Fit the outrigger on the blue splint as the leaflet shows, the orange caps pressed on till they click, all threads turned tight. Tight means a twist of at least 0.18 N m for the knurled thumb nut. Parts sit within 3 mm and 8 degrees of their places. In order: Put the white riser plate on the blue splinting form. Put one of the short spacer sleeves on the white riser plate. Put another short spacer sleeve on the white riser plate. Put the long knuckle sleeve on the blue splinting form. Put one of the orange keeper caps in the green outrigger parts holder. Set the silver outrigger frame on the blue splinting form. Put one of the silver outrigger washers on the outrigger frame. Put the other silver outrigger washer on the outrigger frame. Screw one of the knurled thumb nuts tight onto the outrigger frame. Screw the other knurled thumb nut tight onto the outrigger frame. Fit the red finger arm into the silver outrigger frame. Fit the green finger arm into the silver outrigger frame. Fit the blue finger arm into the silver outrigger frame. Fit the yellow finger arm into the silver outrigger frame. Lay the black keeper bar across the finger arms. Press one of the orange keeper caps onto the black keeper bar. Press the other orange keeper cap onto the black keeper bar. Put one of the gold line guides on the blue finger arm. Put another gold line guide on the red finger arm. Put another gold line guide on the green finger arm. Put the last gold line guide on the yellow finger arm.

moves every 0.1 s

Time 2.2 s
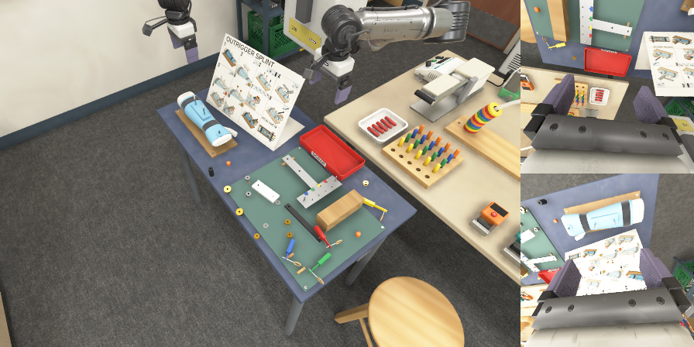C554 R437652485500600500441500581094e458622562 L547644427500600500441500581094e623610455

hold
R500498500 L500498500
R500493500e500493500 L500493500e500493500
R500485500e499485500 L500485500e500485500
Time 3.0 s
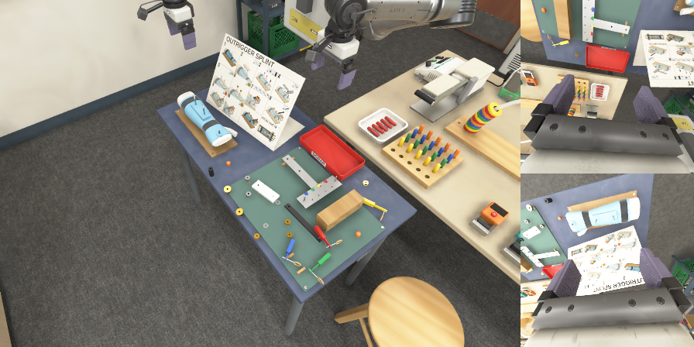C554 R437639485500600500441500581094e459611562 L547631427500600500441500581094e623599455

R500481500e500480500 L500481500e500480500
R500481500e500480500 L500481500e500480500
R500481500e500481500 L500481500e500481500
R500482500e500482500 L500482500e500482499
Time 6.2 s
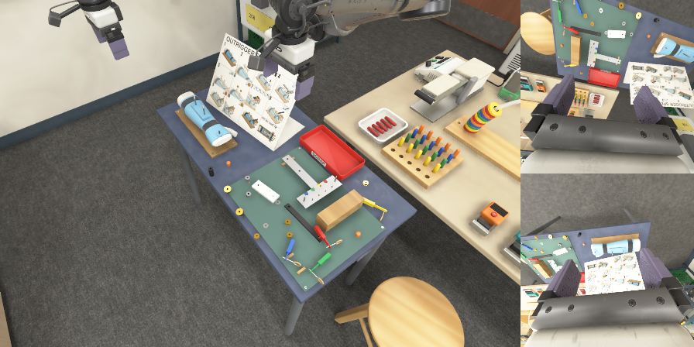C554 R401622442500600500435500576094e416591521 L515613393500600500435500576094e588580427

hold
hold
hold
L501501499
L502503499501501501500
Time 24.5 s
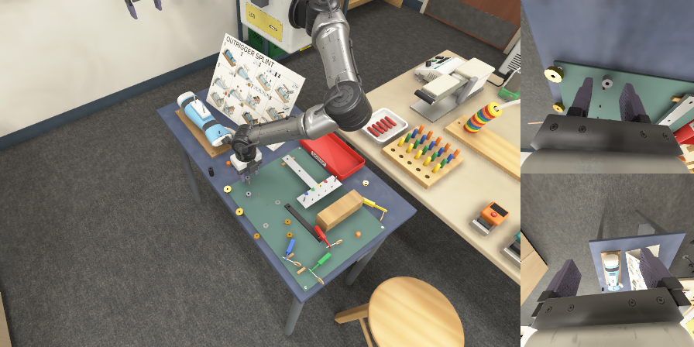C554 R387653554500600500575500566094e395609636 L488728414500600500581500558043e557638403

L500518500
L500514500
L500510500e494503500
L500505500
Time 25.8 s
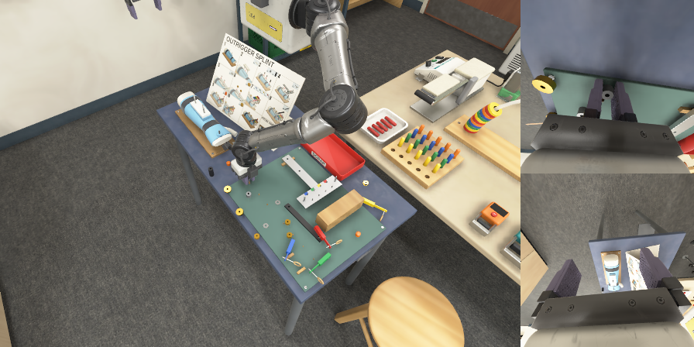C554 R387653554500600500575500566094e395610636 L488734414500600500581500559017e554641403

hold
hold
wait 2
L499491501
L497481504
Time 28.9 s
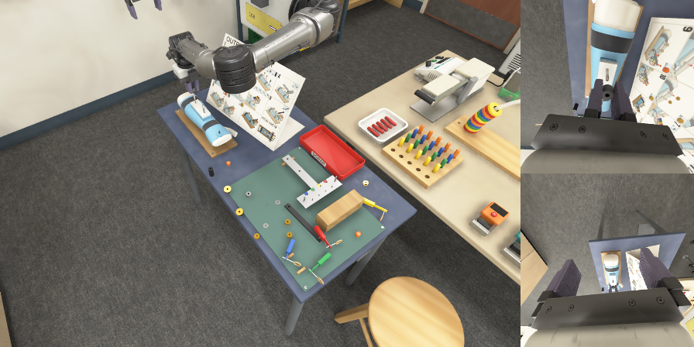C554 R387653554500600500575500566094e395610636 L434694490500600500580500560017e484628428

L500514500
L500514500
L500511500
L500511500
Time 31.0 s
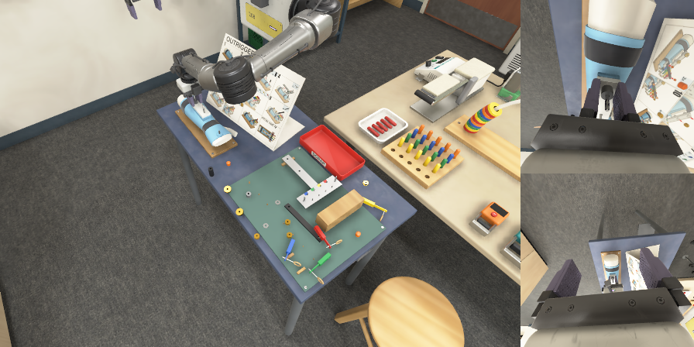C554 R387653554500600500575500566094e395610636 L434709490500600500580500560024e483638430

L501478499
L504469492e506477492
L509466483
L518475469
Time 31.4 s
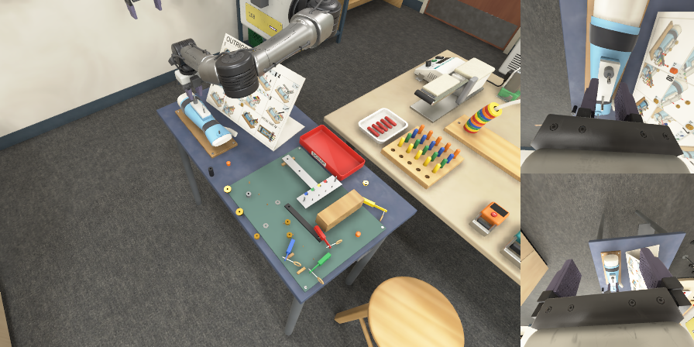C554 R387653554500600500575500566094e395610636 L436697487500600500580500560030e486630426

L524490459
L527502455
L526508455e542500473
L525512456e542501477
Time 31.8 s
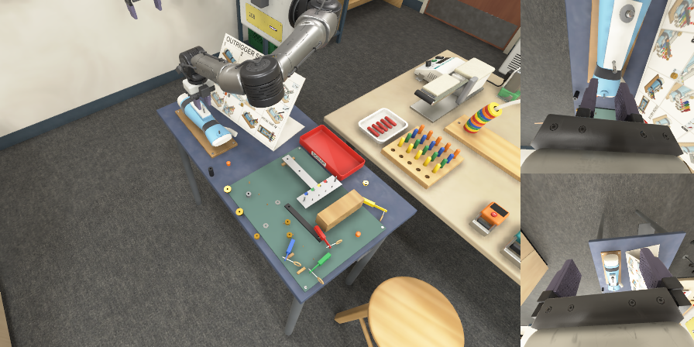C554 R387653554500600500575500566094e395610636 L448696468500600500580500560030e504628413

L525515456e542503480
L526517456500501500500e542505483
L526517456
L525516457
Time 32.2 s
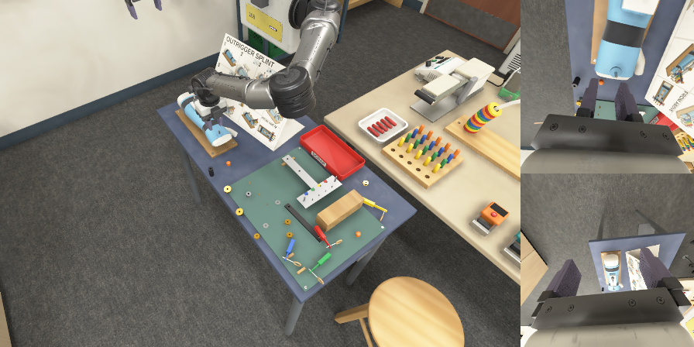C554 R387653554500600500575500566094e395610636 L459703449500600500581500559030e523630406

L525516457
L525518456
L525518456e536502495
L525516457
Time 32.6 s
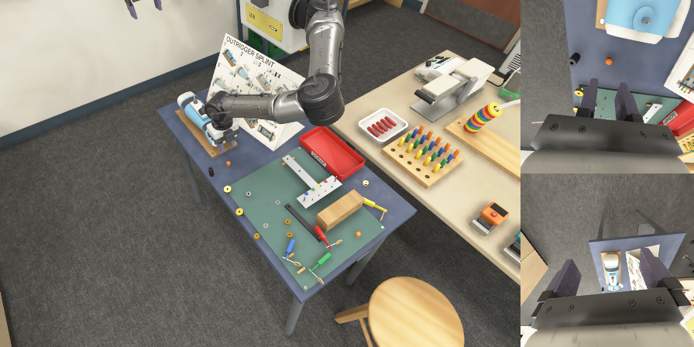C554 R387653554500600500575500566094e395610636 L470711430500600501581500559030e541632403

L525516457
L525517457
L525517457
L524516458
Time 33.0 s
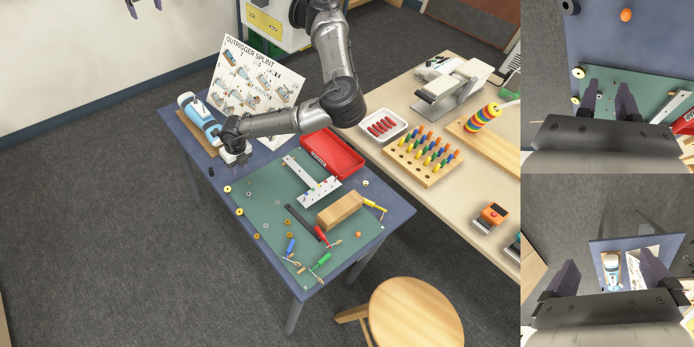C554 R387653554500600500575500566094e395610636 L482718411500600500581500559030e554634403

L522515462e516501501
L517511471
L511507480
L505504490
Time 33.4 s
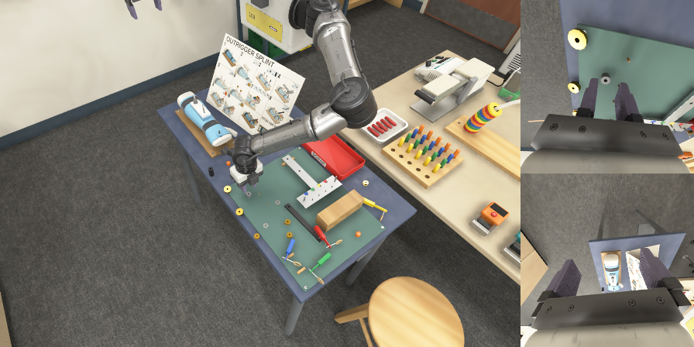C554 R387653554500600500575500566094e395610636 L490723398500600501581500559030e560635403

L501501497
hold
hold
L500509500
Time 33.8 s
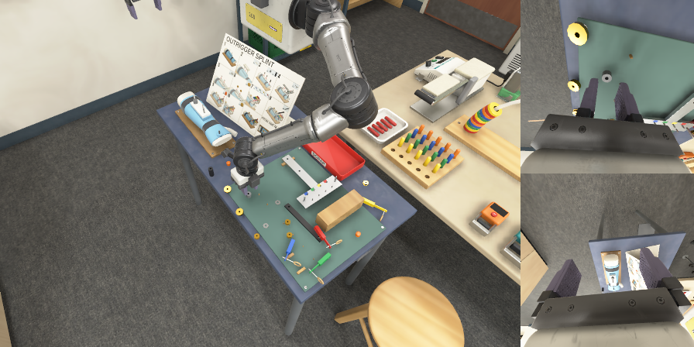C554 R387653554500600500575500566094e395610636 L490724397500600500581500559030e560635403

L500518500
L500521500
L500519500
L500514500
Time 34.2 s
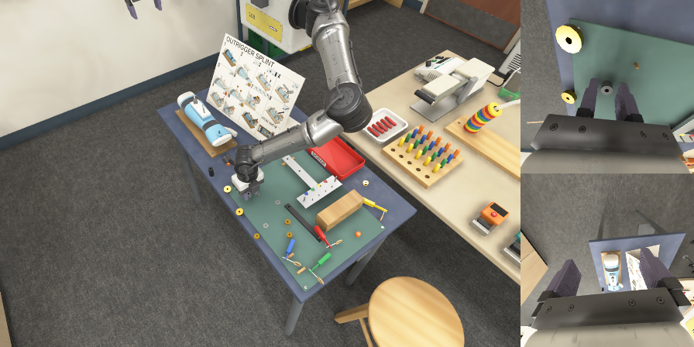C554 R387653554500600500575500566094e395610636 L490732397500600500581500559030e557639404

L500509500
L500505500
hold
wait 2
L500499500500500500470
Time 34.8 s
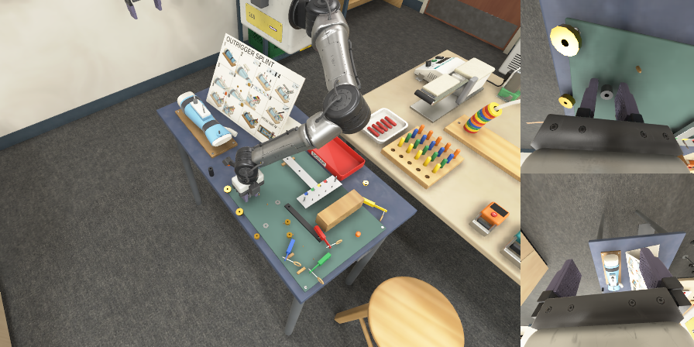C554 R387653554500600500575500566094e395610636 L490734397500600500581500559030e556640404

hold
hold
hold
hold
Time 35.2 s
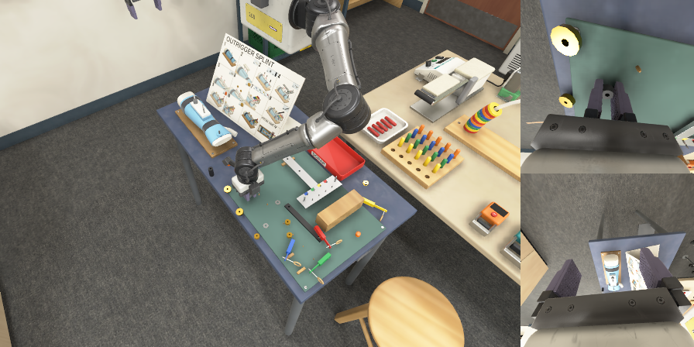C554 R387653554500600500575500566094e395610636 L490734397500600500581500559016e557640404

hold
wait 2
L498491504
L495482509
L488478521
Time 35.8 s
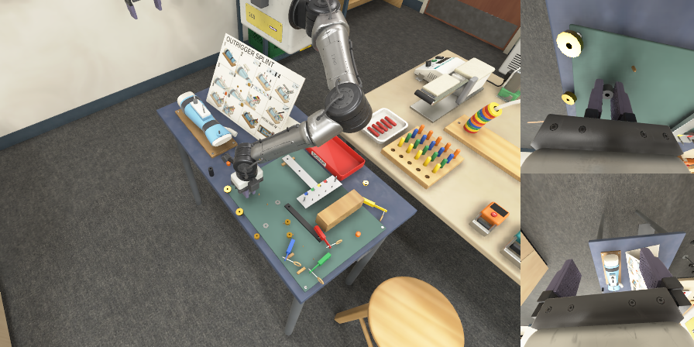C554 R387653554500600500575500566094e395610636 L489730399500600500581500559016e557639403

L482477533e489489498
L477477540
L476478542
L476479543
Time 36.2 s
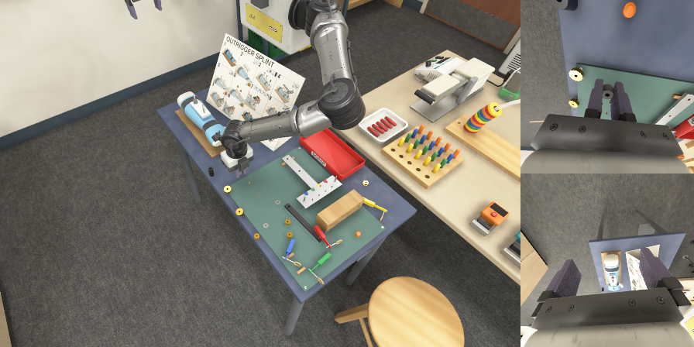C554 R387653554500600500575500566094e395610636 L480720415500600500581500559016e551635403

L477480543
L476480543e468493502
L476480543
L475479543
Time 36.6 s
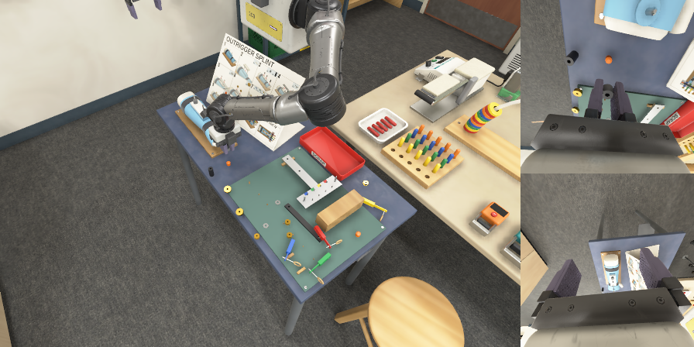C554 R387653554500600500575500566094e395609636 L469711434500600500581500559016e538632403

L476480543
L477480543e460491509
L477479543
L476479543
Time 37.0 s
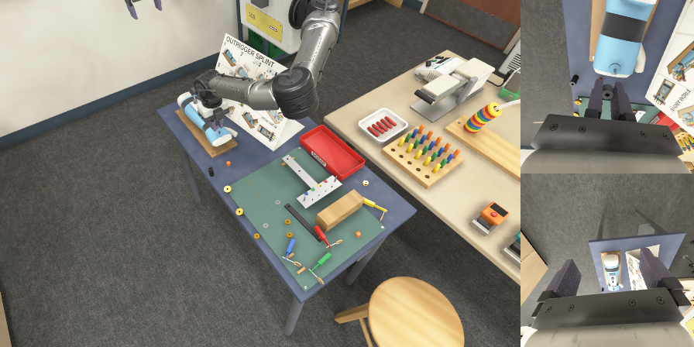C554 R387653554500600500575500566094e395610636 L458702453500600500581500559016e520629407

L476480542
L477484541500499500500
L478488539
L483493532
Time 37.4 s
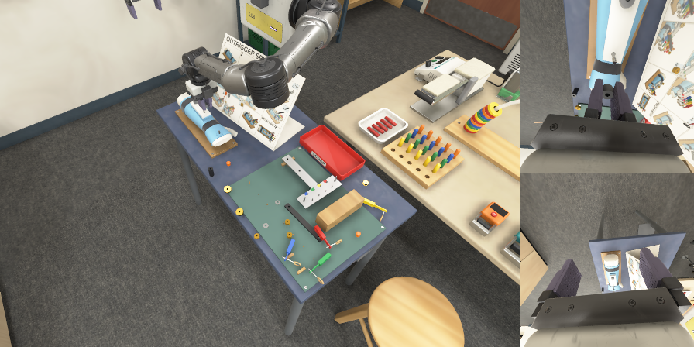C554 R387653554500600500575500566094e395610636 L448695471500600500580500560016e503627414

L489497521
L495500510
hold
L500500500
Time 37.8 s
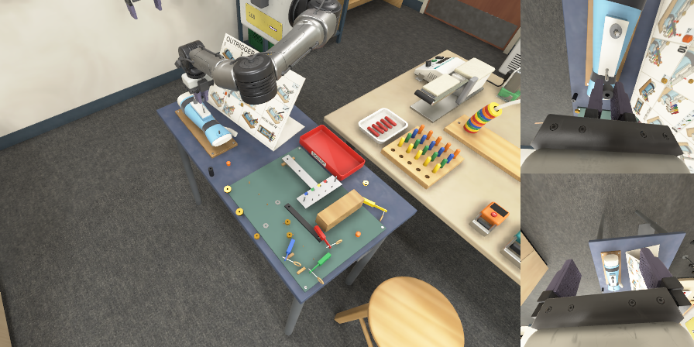C554 R387653554500600500575500566094e395610636 L445694476500600500580500560016e498628417

hold
L500501500e499498500
L500507499e498500501
L499513499
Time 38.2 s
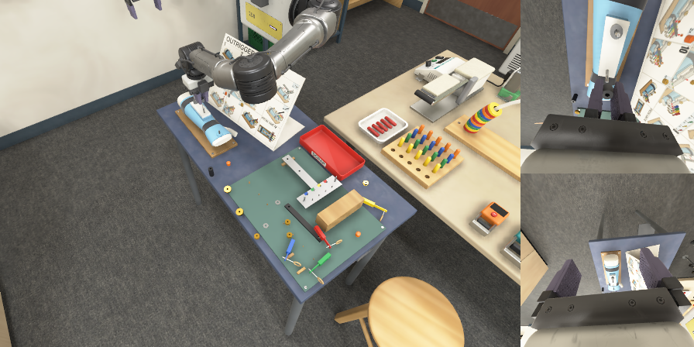C554 R387653554500600500575500566094e395609636 L445696476500600500580500560016e497627418

L500514500
L500511500
L500512500
L500514500
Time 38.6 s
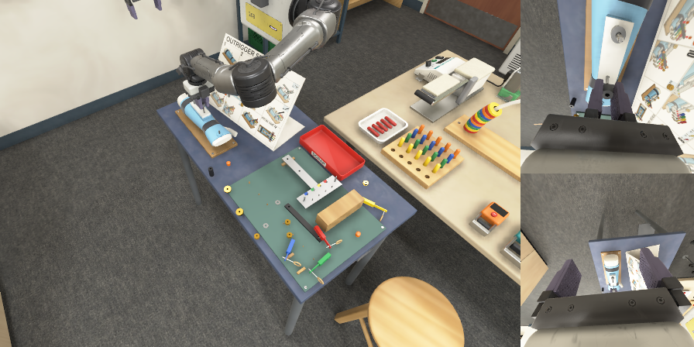C554 R387653554500600500575500566094e395610636 L445702476500600500580500560016e497631418

L500517500
L501519500
L500515500
L500509500
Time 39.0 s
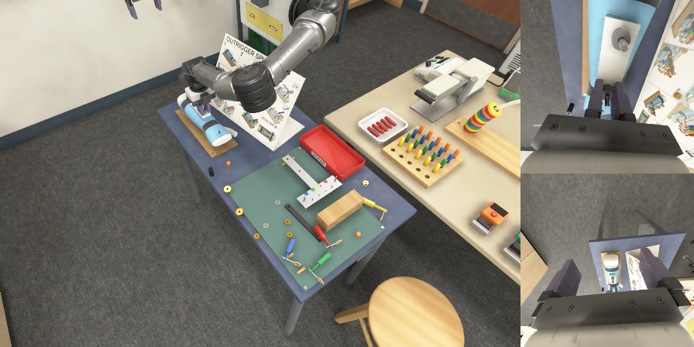C554 R387653554500600500575500566094e395610636 L445709476500600500580500560016e496636419

L500504500
hold
hold
L500501500500500500510
L500501500500500500508
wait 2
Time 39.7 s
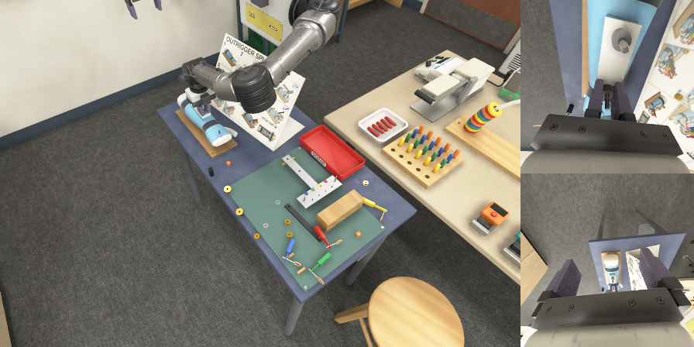C554 R387653554500600500575500566094e395610636 L445709476500600500580500560016e496636419

hold
hold
hold
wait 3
L500490500500500500506
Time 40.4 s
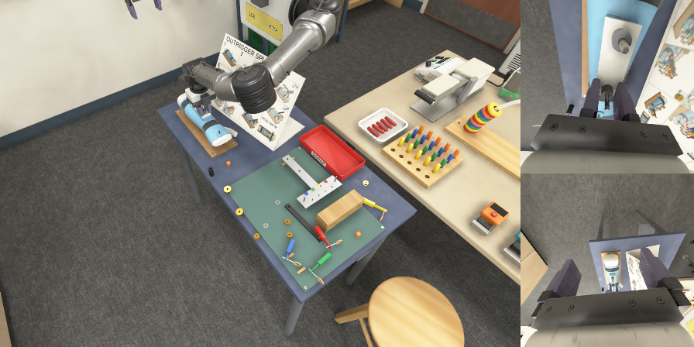C554 R387653554500600500575500566094e395610636 L445709476500600500580500560024e496637419

L500480499
L501471492
L503468482
L506480468e523483485
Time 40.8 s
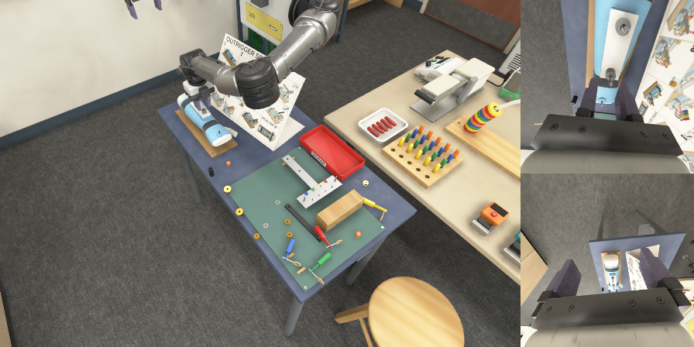C554 R387653554500600500575500566094e395610636 L445698473500600500580500560030e500630416

L507497457e530492483
L508510452e531500484
L508516453500501500500e529507487
L508519455e527510489
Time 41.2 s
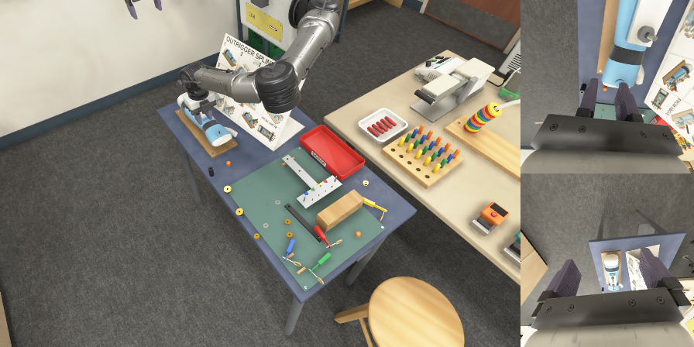C554 R387653554500600500575500566094e395610636 L449700453500600500581500559030e513629409

L507521455e524508491
L507523456
L507524457
L507525461
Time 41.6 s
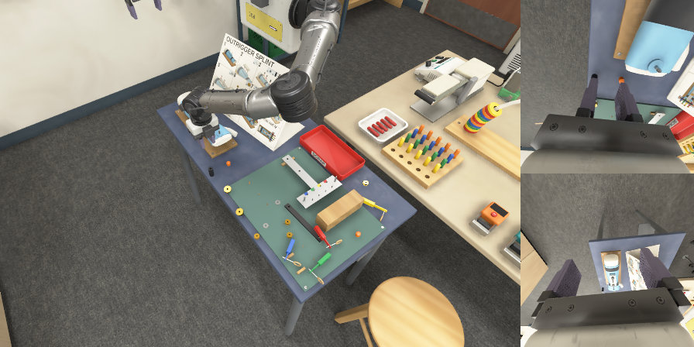C554 R387653554500600500575500566094e395610636 L452710434500600500581500559030e523633406

L506525466
L504520474
L503514483
L501507492
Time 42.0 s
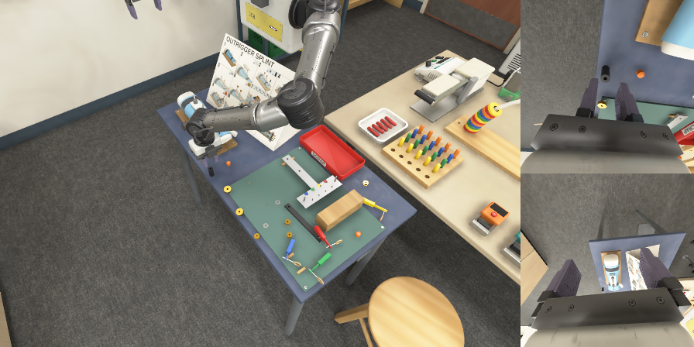C554 R387653554500600500575500566094e395610636 L455719422500600500581500559030e527638406

L500502497
hold
hold
L500507501
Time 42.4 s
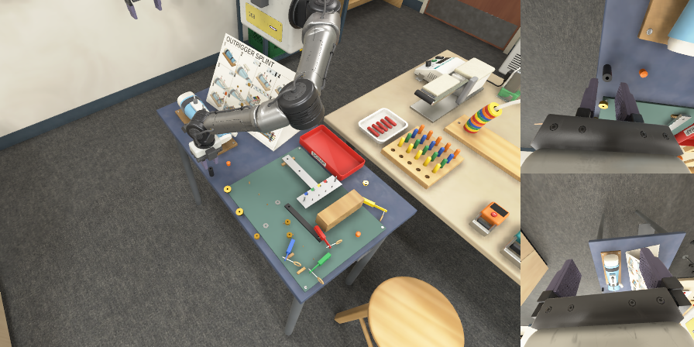C554 R387653554500600500575500566094e395610636 L455719421500600500581500559030e527638406

L500515501
L500519501
L499519501
L499517500
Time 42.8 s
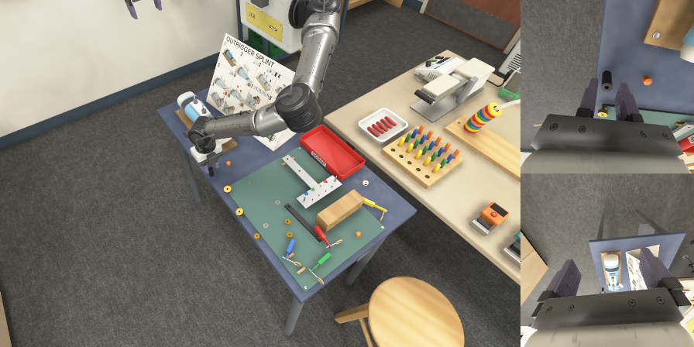C554 R387653554500600500575500566094e395610636 L454727421500600500581500559030e525643407

L500515500e496505502
L500511499
L500507500
L500504500
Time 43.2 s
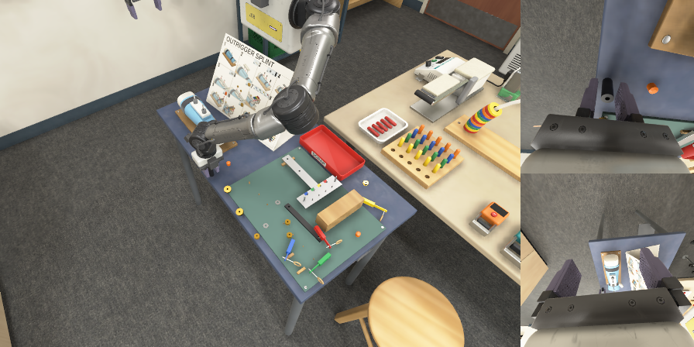C554 R387653554500600500575500566094e395610636 L454732421500600500581500559030e524645407

hold
hold
hold
L500500500500501500470
hold
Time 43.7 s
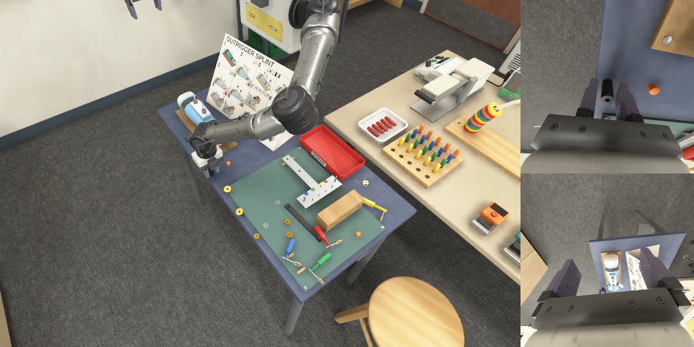C554 R387653554500600500575500566094e395610636 L454732421500600500581500558030e524645407

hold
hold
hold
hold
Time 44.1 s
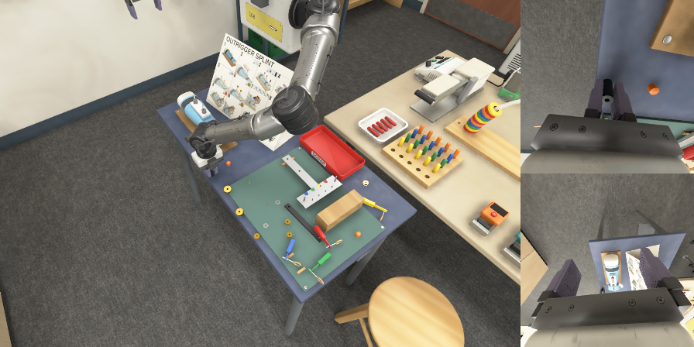C554 R387653554500600500575500566094e395610636 L454732421500600500581500558016e524645407

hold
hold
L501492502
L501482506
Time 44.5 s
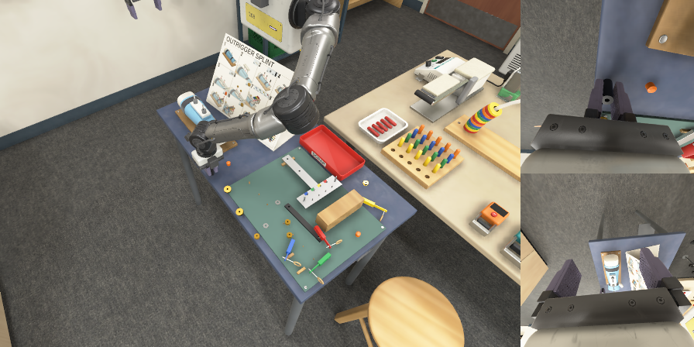C554 R387653554500600500575500566094e395610636 L455730422500600500581500558016e524644407

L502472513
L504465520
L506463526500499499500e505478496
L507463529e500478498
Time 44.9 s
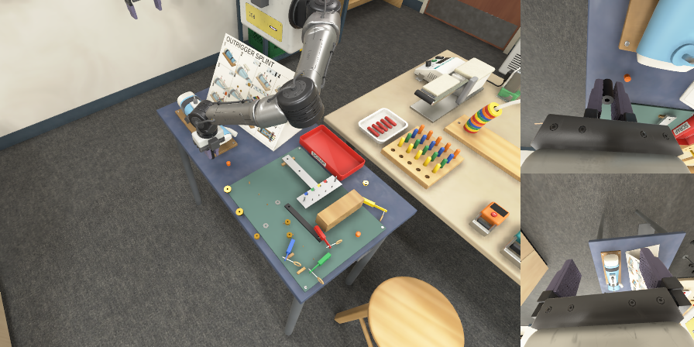C554 R387653554500600500575500566094e395610636 L457715431500600500581500559016e526637405

L507464532
L507468534
L508477536
L508486536
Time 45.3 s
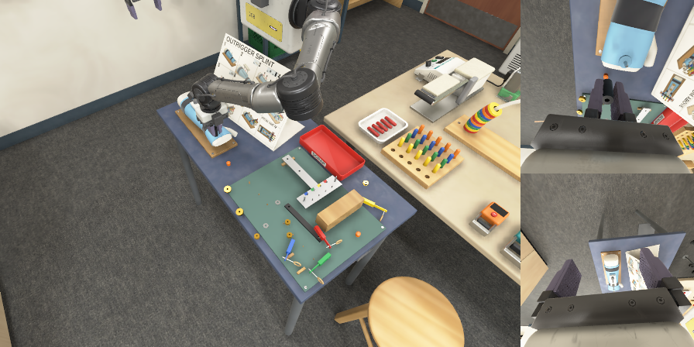C554 R387653554500600500575500566094e395610636 L460702447500600499581500559016e525630405

L506493530
L504498521
L502500510
hold
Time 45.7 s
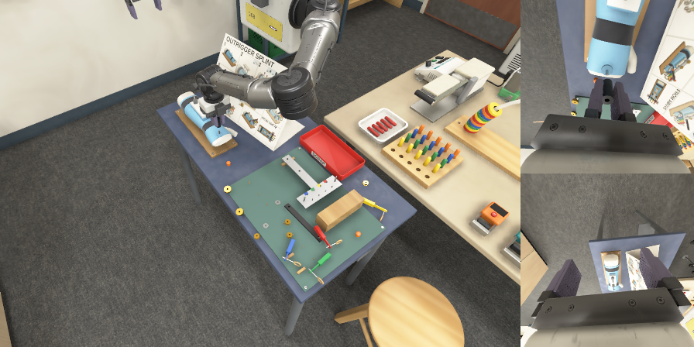C554 R387653554500600500575500566094e395610636 L461701454500600500581500559016e522630406

hold
L500508500
L499515501
L499514501
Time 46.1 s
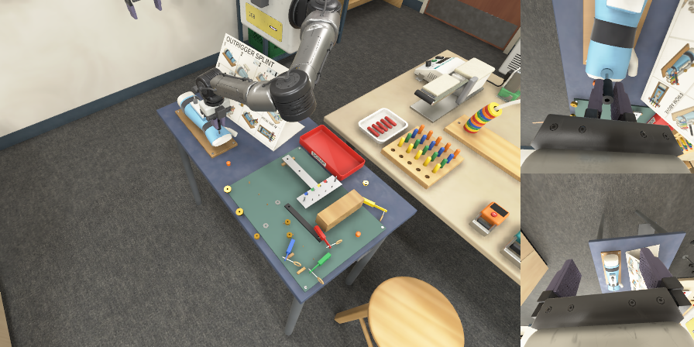C554 R387653554500600500575500566094e395610636 L461705454501600500581499559016e521632407

L500510500500499501500
L501510499e499504501
L500511500500500500500e497502501
L500509500
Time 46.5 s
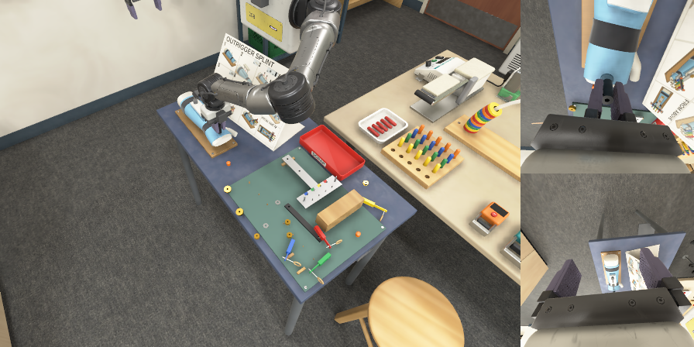C554 R387653554500600500575500566094e395610636 L461710454500600500581500559016e521634407

L500507500
L500504500
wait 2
L500501500500500500510
L500501500500500500508
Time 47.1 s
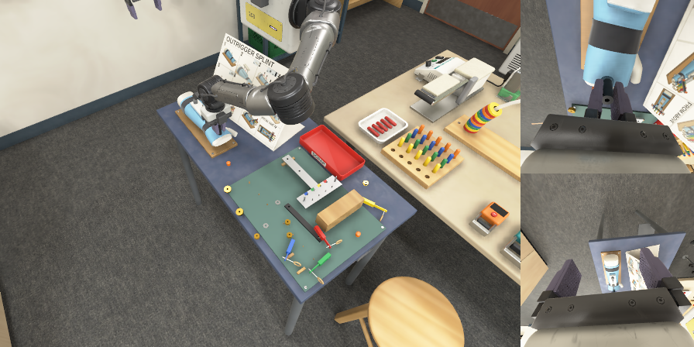C554 R387653554500600500575500566094e395609636 L461711454500600500581500559016e520635407

hold
hold
L500500500
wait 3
L500489500500500500503
